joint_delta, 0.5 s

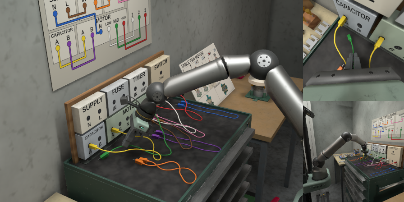R joints 26 46 54 84 -34 38 -7, 707 151 1013, 42 33 -85, 62 -78 0, 2. Torso joints 498. Camera -6 1069 1732, 49 -76 -43, -85 -53 -3

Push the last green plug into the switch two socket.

R545373505541543535616498
